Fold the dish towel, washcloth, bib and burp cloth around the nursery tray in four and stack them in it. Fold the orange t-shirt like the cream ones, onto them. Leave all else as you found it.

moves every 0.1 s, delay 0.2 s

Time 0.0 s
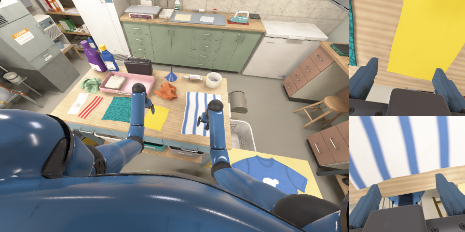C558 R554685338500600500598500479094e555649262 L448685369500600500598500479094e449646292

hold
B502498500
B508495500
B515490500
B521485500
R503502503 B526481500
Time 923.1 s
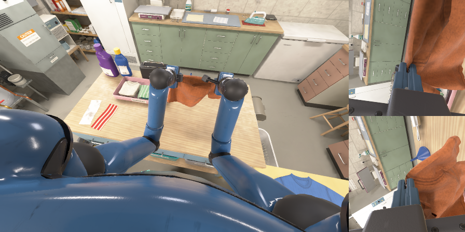C558 R555606366507555583489583446003e553642276 L507606376534555577489583446004e469643294

hold
hold
R500499500
R500497500 L500500500
R500494501501501499500 L501501501
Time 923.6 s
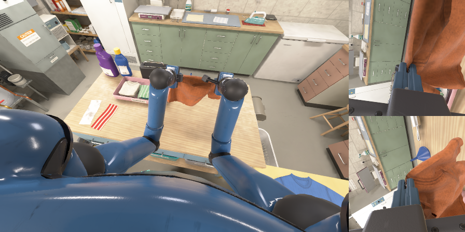C558 R555606366507555583489583446003e553642276 L507606376534555577489583446004e469643294

R500490502503501499500 L501503502500501500500
R500488503504501499500 L501504503
R500486503504501499500 L501505503500501499500
R500486503503501499500 L501505503
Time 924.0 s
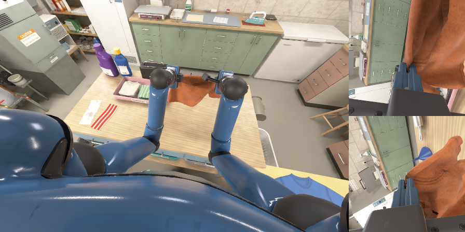C558 R555603367509553584489585448003e552641278 L507607377535555576488583446004e469643293

R500487503503501499500 L501504502500501499500
R500489503503501499500 L501503502
R500492501502501499500 L501502501
hold
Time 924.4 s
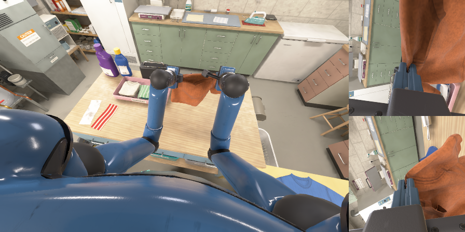C558 R555598368511549587490587452003e551640281 L508610378536554576489583446004e468644293

R500499500501500500500 L500500500
hold
hold
hold
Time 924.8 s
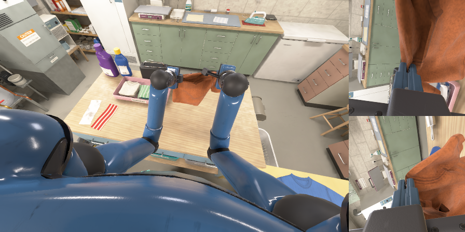C558 R555596368512547588490588454003e551640281 L508610378536554576489583446004e468644293

hold
hold
hold
hold
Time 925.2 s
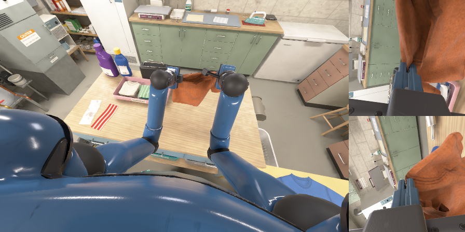C558 R555596368512547588490588454003e551640281 L508610378536554576489583446004e468644292

hold
hold
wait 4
R500497499 L500497499
R500491499e500491500 L500491499e500491500
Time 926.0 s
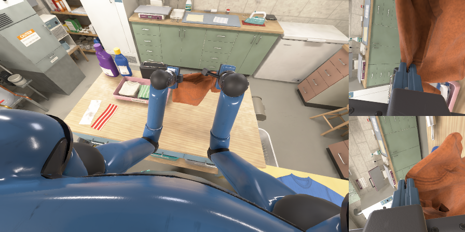C558 R555596368512547588490588454003e551640281 L508610378536554576489583446004e468644293

R500483500e500482500 L500483500e500482500
R500477499e500478501 L500477500e500478501
R500476499e500478503 L500476499e501478502
R500478499e500479502 L500478499e500479501
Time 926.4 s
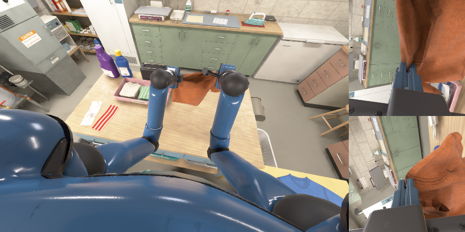C558 R555595368512547588490588454003e551640281 L508609378536554576489583446004e468645293

R500484500e500482497 L500484500e498482497
R500493500e500490495 L500493500e498490496
hold
hold
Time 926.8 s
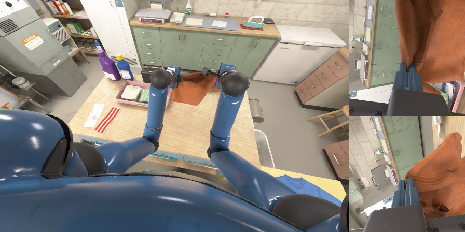C558 R555596368512547587490588454003e551640281 L508610378536555576489583446004e468644293

hold
hold
hold
hold
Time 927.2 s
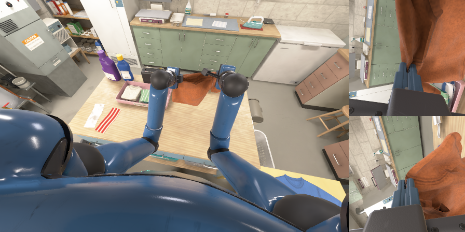C558 R555596368512547587490588454003e551640280 L508610378536554576489583446004e468644292

hold
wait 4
R502501504499500500500 L502501503
R505503508 L504503507
R506505509498500500500 L505505509
